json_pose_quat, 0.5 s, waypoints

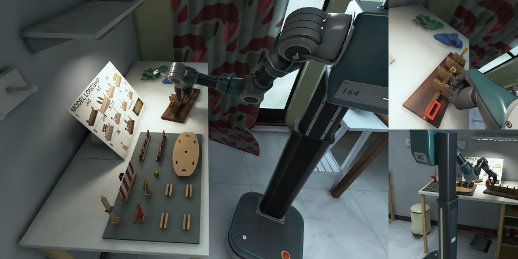R -136 -630 107, 3 -5 -100, -98 -20 -2, 1, tips 17 42 123, 23 58 123, 4 57 122, -12 67 122, -28 69 109. Base. Camera 653 -196 695, -68 -30 -67, -41 91 1
{"arm": {"position": [-0.136, -0.630, 0.107], "rotation": [0.011, 0.776, -0.631, 0.026], "gripper": 0.001, "thumb": [0.017, 0.042, 0.123], "index": [0.023, 0.058, 0.123], "middle": [0.004, 0.057, 0.122], "ring": [-0.012, 0.067, 0.122], "little": [-0.028, 0.069, 0.109]}, "base": [0.000, 0.000, 0.000]}

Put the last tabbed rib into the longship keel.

{"arm": {"position": [-0.136, -0.629, 0.079], "gripper": 0.000, "thumb": [0.019, 0.058, 0.116], "index": [0.022, 0.050, 0.120], "middle": [0.004, 0.051, 0.119], "ring": [-0.013, 0.068, 0.122]}, "base": [0.000, 0.000, 0.001]}
